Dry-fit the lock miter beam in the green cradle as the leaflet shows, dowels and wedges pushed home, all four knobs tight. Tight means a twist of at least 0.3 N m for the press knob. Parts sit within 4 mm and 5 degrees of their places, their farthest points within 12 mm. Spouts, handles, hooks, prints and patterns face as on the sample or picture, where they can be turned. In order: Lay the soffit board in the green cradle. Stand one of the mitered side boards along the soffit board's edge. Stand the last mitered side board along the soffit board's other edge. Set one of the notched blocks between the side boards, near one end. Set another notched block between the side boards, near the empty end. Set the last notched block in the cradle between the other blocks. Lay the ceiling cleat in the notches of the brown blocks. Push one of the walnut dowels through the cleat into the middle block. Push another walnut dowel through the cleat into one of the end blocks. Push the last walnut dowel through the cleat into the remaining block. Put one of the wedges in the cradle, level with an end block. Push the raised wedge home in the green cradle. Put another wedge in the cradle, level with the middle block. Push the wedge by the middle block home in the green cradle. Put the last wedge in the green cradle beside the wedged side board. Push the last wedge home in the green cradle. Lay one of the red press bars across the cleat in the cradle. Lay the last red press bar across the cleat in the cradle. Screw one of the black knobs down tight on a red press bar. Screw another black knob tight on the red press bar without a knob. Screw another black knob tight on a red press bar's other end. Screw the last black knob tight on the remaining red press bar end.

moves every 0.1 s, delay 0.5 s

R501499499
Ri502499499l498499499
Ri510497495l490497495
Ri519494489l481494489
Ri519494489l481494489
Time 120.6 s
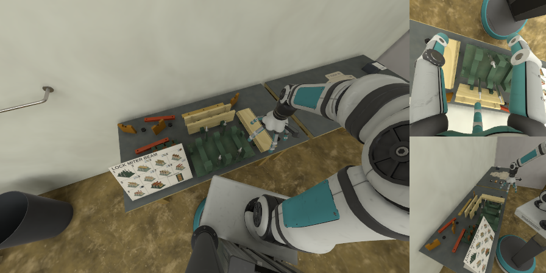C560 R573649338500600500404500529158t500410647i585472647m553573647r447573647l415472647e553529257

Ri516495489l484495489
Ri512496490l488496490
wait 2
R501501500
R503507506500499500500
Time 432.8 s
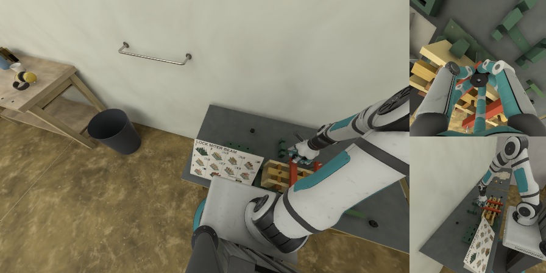C560 R626687323499600499581501441030t500478646i519486646m521514646r496522644l480500645e584542280

hold
Rt501520488i475521480m476479480r507471482l527505483
Rt500505498i494505497m493495497r502492497l507500497
Rt500499500i500499500m500500501r501500500l500499500
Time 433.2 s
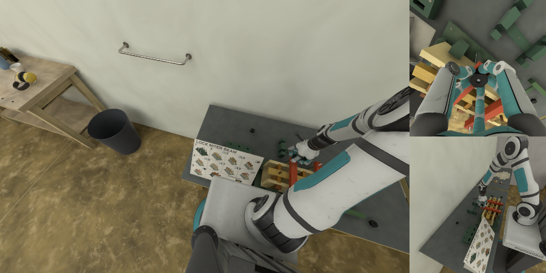C560 R626687323499600499585501448029t500478646i520489646m517517646r492521645l481492645e584542280

Rm500501500r499500500l500499500
Rt500499500i500501500l500499500
Rt500500499i500501499m499501499r498500499l500499499
Rt500497499i503501499m500503499r497502499l497498499
Rt500493499i508502499m501507499r492504500l492496499
Rt500492500i509502500m500509499r490504501l491497500
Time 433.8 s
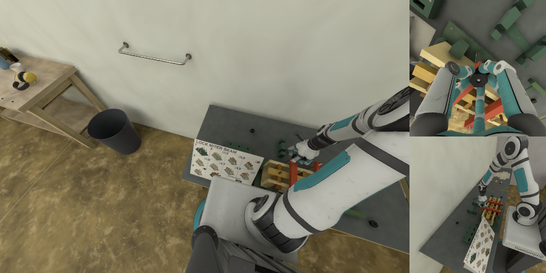C560 R626687323499600499585501447033t500477646i522487646m520517647r493523646l479493646e584542280

Rt500495501i507503501m499506501r492502502l494499502
R500496499t500498501m499503501l497500501
R500488499i501501501l499500501
R498478502500498500500r499499500
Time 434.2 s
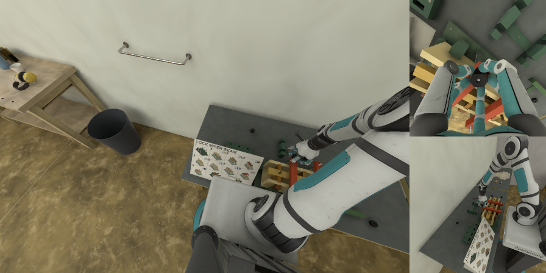C560 R626687323499600499584501446037t500474646i523487646m520519646r491524645l477492645e584543280

R494471510500491500500
R490472520500483500500
R487486529500475500500
R485500533500471500500
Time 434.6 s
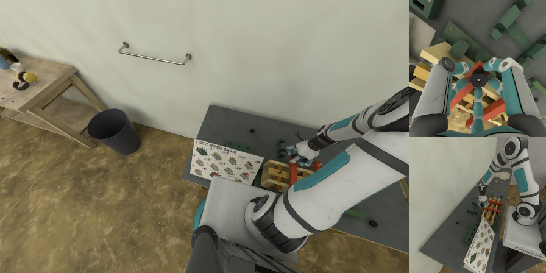C560 R626686322499600499584501446049t500468646i531490646m519526647r482527647l470490647e583542279

R484509534500469500500
R484512533500468500500
R485515532501468500500
R486516531501468501500
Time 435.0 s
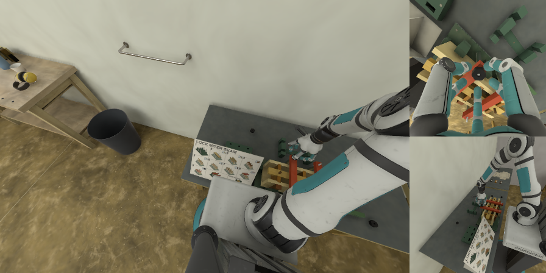C560 R624675329499600499592500461049t500468647i531490647m519526647r481526647l470490647e577539279

R486517530501468501500
R486518530501469500500
R486519530501469500500
R486519530501468500500
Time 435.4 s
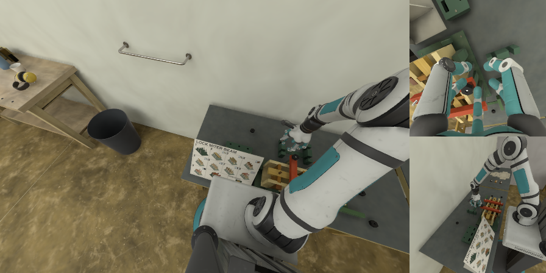C560 R617680343500600498600500507049t500468647i531490647m519526647r481526647l470490647e577544288

R486519529501468500500
R486520529500468500500
R486520529500468500500
R486520529501469500500
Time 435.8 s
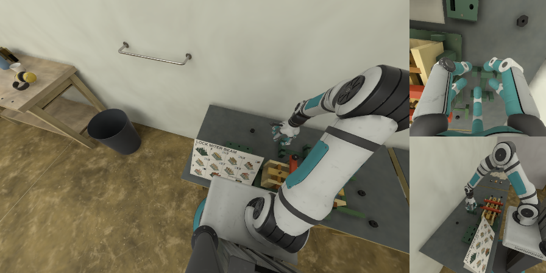C560 R611688357500600499586500552049t500468647i531490647m519526647r481526647l470490647e577551298

R487521528501469500500
R487522528501468501500
R487522527501468501500
R488523527501468500500
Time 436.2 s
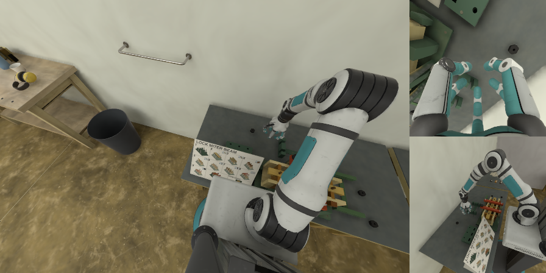C560 R605696370501600499552501585049t500468647i531490647m519526647r481526647l470490647e576560309

R488524526501469500500
R488526525501470500500
R490528522500475500500
R492528517500482500500
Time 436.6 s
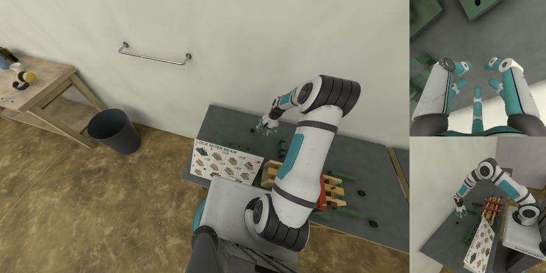C560 R598707384500600499502501600049t500468647i531490647m519526647r481526647l470490647e575571317

R496523509501491500500
R499516502
R500507499
R501501499
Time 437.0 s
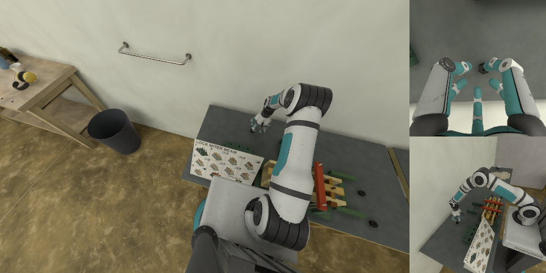C560 R594717394500600500463500593049t500468647i531490647m519526647r481526647l470490647e573584325

hold
hold
hold
R501505499
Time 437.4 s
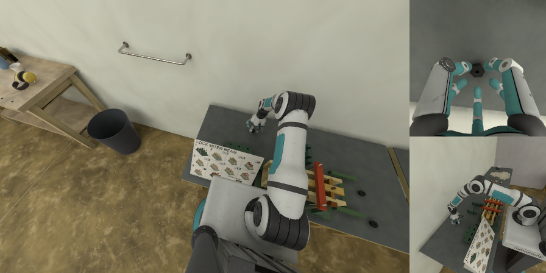C560 R592726397500600500453500588049t500468647i531490647m519526647r481526647l470490647e572592328

R501511499
R501514499500499500500
R501511499
R500509499
R500506499
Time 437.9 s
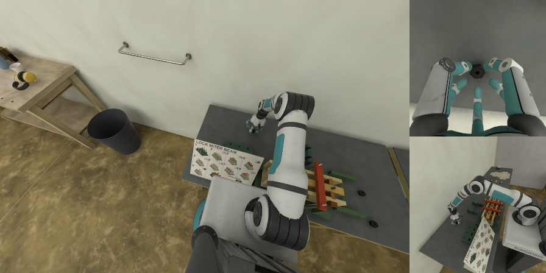C560 R592727398500600500453500588049t500468647i531490647m519526647r481526647l470490647e573592328

R500503499
hold
hold
Rt500502500i498501500m499498500r501499500l501501500
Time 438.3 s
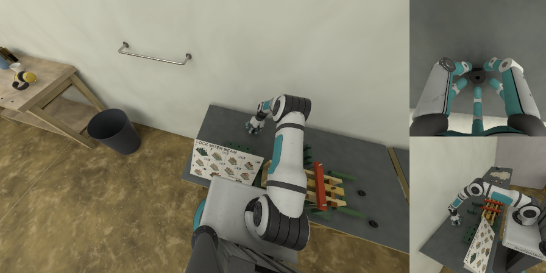C560 R592732398500600500452500588049t500468647i531490647m519526647r481526647l470490647e573597329

Rt500505500i495502500m497496500r503496500l505502500
Rt500508500i492503500m495493500r505493500l508503500
Rt500510500i489503500m493491500r507491500l511503500
Rt500503499i494502498m496495498r503496498l505502498
Rt500513493i481506490m488484490r511485490l518506490
R501500498t500524485i469510478m480473477r519473477l531510477
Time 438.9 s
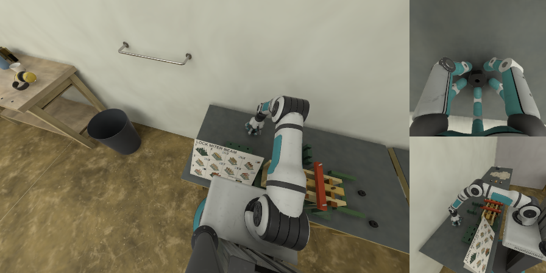C560 R592734398501600500452500588046t500470647i530490647m518525647r482525647l471490647e573597329

Rt500529480i463512470m476468469r523468470l538512469
R501498499t500528482i464512472m477469471l537511471
R501490498t500525484i468511475m478472474r521471475l535510474
R503481496t500519489i475509483m482478482r517477482l528507482
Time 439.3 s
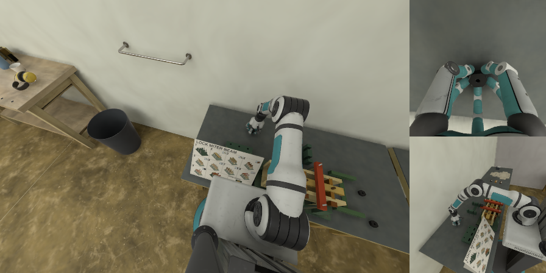C560 R592734398501600500452500588032t500476646i522493646m514519646r486520646l477493646e573597329

R509472488500496500500i475509484m482478483r517477483l528507483
R516467479500492501500
R523466472500488501500t500521488i473509482m481477481r518476481l530508481
R526468467500484500500t500519489i475509484m482478482r517477483l528507482
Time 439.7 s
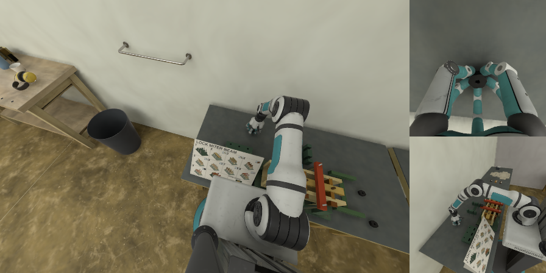C560 R592734398501600500452500588030t500478645i520493645m514518645r486519645l478494645e573596329

R527470464500482500500
R528471463499481500500t500522487i472510480m480475479r519474479l532508478
R529473462499481500500t500525485i468511477m478473475r522471476l535509475
R529474462500482500500t500527482i465511473m476470471r523469471l538510470
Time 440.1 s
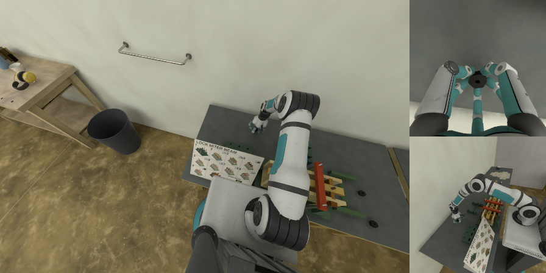C560 R597722392500600500445500584030t500478645i521493645m514518645r486519645l478493645e576583323

R529474462500482500500
R530475462499481499500i466511473
R530476462499481499500l538510471
R529476462500482500500
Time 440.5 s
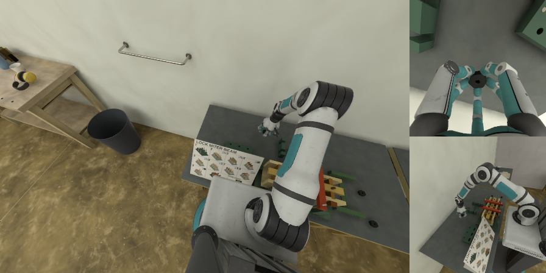C560 R608709377500600500425500566030t500478645i521493645m514518645r486519645l478493645e581569313

R529476462500482500500
R530477461499481500500
R530477461499481500500
R530477461500482500500
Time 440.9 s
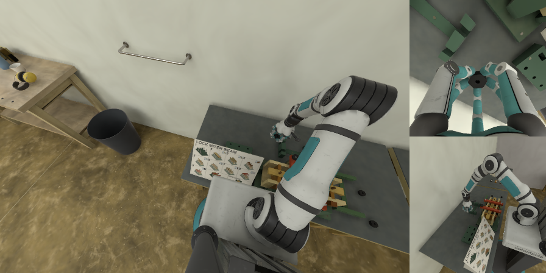C560 R621699361500600500410500543030t500478645i520493645m513518645r486519645l478493645e586558302

R529479460500482500500
R530480460500481499500
R531481460499481499500
R531483460499482500500
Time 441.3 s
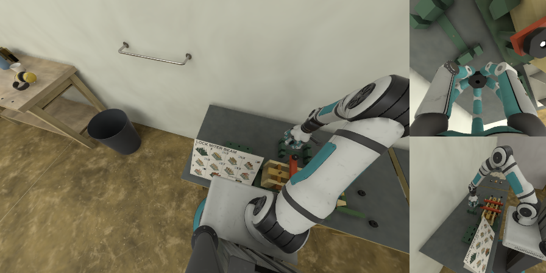C560 R634689345500600500401500517030t500478645i520493645m513518645r485519645l478493645e589551290

R529490462500486500500
R525498466500490500500
R516507478t499525485i469510478m477473475r523472475l536509474
R506512491t499519489i476508485m480479482r519477482l529507481
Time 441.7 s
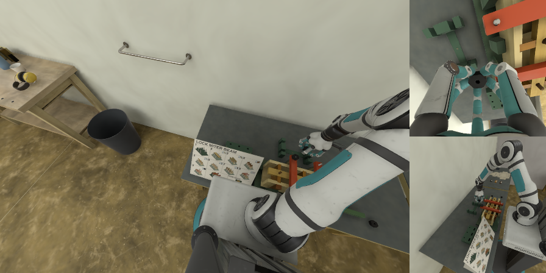C560 R647680328500600501401500490030t500478645i520493645m513518645r485519645l478493645e591546280

R501509498m481479483r518478483l529506482
R499503499499500499500t499519489
hold
hold
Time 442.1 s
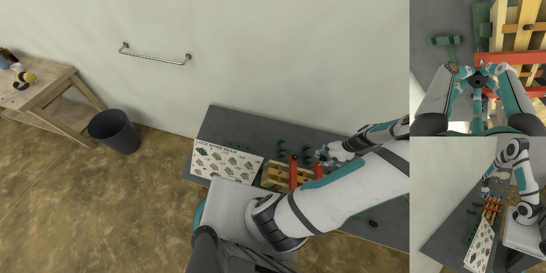C560 R658678314499600501404500472030t500478645i520493645m513518645r485519645l478493645e595546274

hold
hold
hold
R499499500
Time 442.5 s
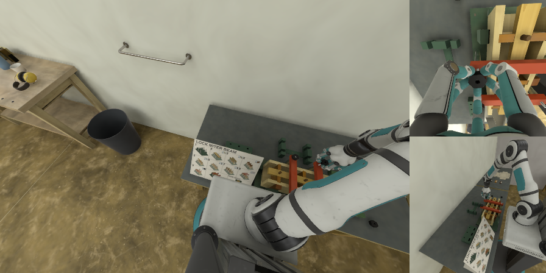C560 R659681312500600500404500471030t500478645i521493645m513519645r485519645l478493645e597547275

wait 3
R499500499501500500500
R499502499
R499504498
R499505498
R499505499
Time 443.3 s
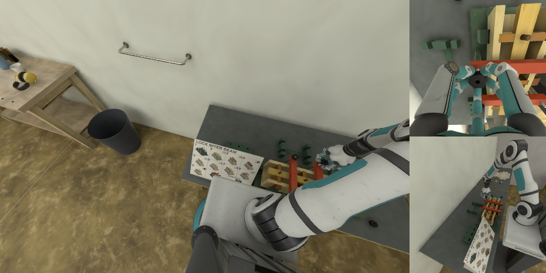C560 R659681313500600500404500471030t500478645i521493645m513519645r485519645l478493645e596547275

R499504499
R499504499
R499505499t499519489i476507485m480479482r519478482l529507481
R499505499
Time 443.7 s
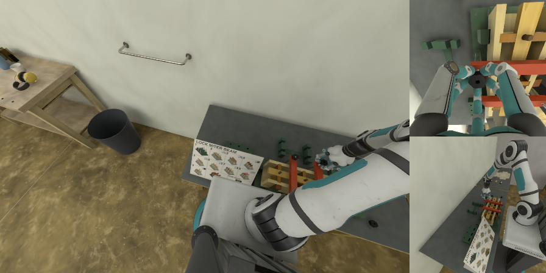C560 R659683313500600501404500471030t500478645i521493645m513519645r485519645l478493645e597548275

R499504499
R499503499
Rt499521488i474508483m479477480r520476480l531508479
Rt499523486i471509481m477475477r522473477l534509476
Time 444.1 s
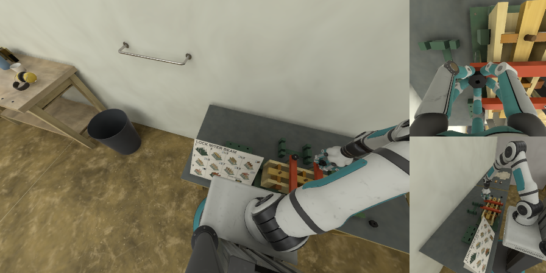C560 R659685313500600501404500471030t500478645i521493645m513519645r486519645l478493645e598549276

Rt499526484i468510477m476472473r524471473l537510472
Rt499527482i466510475m475471471r525470471l538510470
R499501499500512500500t499527482
R499500499500533501500t499527482
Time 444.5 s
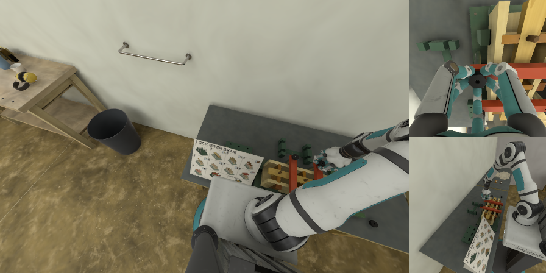C560 R659686313500600501404500471030t500478645i521493645m513518645r486519645l478493645e599550276

R499499500500548501500
R499499500500553500500
R499498500500554500500
R499498500500554500500
R499497500500554500500
R499497500500553500500
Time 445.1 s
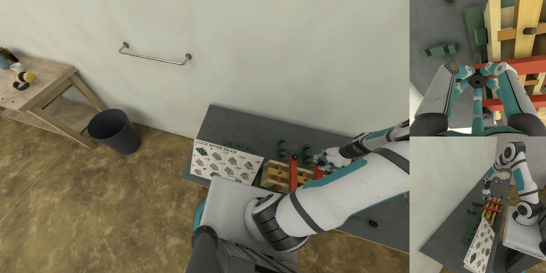C560 R659686313500600501400500502030t500478645i520493645m513518645r486519645l478493645e599550276

R500497500501553500500
R500497500501554500500
R500497500500554500500t499527483i467511476r524469471l539509470
R500497500500554501500t499527483
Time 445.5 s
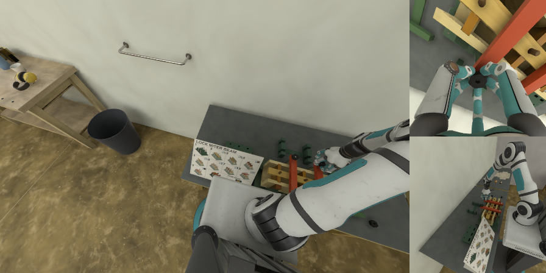C560 R659686313500600500431500573030t500478645i520493645m514518645r486519645l478493645e599549276

R500497500501554500500t499527483
R500497499501553500500t499527482m474472471l539509469
R500497499500553500500t499527482
R500497499500554500500t499527482
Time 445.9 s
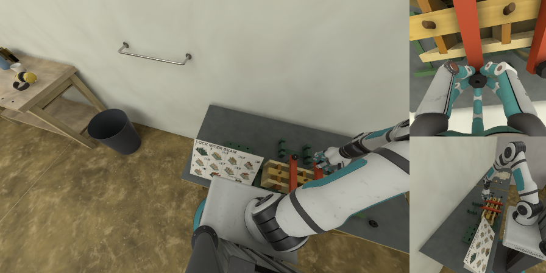C560 R659686313500600500513500599030t500478645i520493645m514518645r486519645l478493645e599549276

R500497499501554500500t499527482
R500497499501553500500t499527482
R500497499500553500500t499527482
R500497499500554500500t499527482
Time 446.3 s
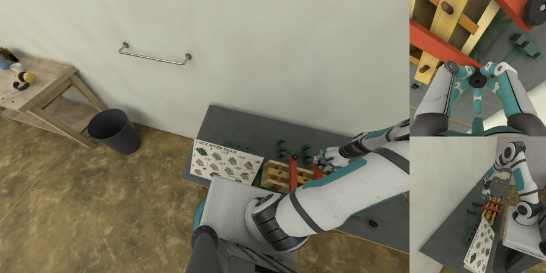C560 R659686313500600500579500561030t500478645i521493645m514518645r486519645l478493645e599549276

R500497499501554500500t499527482
R499497498501554500500t499527482
R499497498500553500500t499527482
R499497499500553501500t499527482
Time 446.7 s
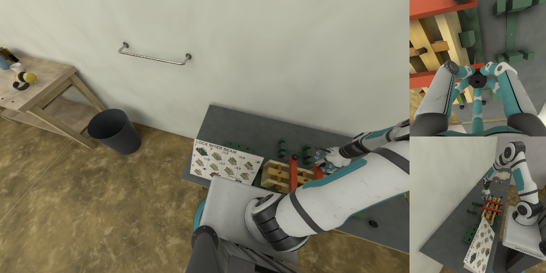C560 R659686313500600500599500487030t500478645i521493645m514518645r486519645l478493645e599550276

R499497499500553501500t499527482
R499497499500554500500t499517491i479507487m483481485r516480485l526506484
R499497499500554500500t500503498i496501498m497496498r503496498l505501498
R499497499500554500500t500499500i501500500m500501500r500500501l500500501
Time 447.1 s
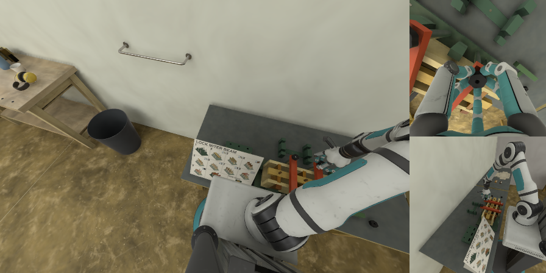C560 R659686313500600501567501426030t500478645i521493645m514518645r486518645l478493645e599549276

R499497499500553500500r500501500l499500500
R499498499500548500500t500500499m500501499r500500499l500500499
R499498499500530500500t500500499i500500499r500500499
Rt500497499i503499499m501502499r498502499l498498499
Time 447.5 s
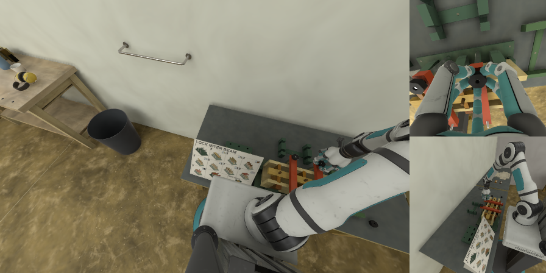C560 R659686313500600501495501400030t500477645i521493645m514518645r486519645l478493645e599550276

Rt500497500m501503500
Rl498498499
R499500499500495500500i503499501l498499501
R499500499500476500500t500498501i503499501m501502501r499501501l498500501
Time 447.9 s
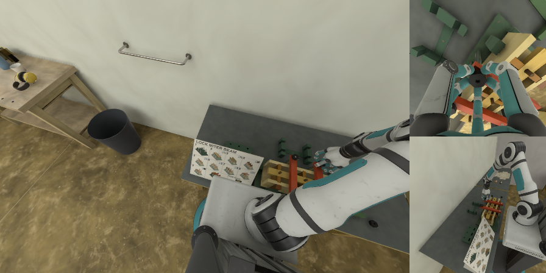C560 R659686313500600501431501428035t500475645i523492646m516520646r485521646l475493646e599549276

R499500499500457500500r499502501l498500501
R499499499500448500500t500498501i502500501m501502501
R499499499500446500500t500498501
R499499499501446499500l499500501
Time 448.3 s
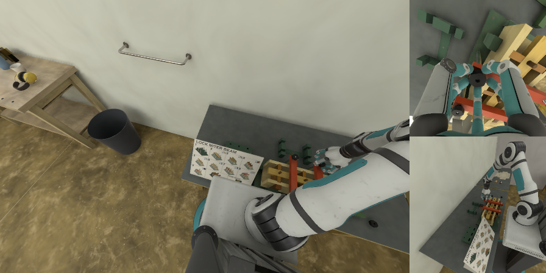C560 R659686313500600501429500430040t500472645i526491645m516522645r483523645l474491645e599549276

R499499499501447499500i501500500
R499499499500447500500
R499499499500446500500m501500500
R500499499500446499500
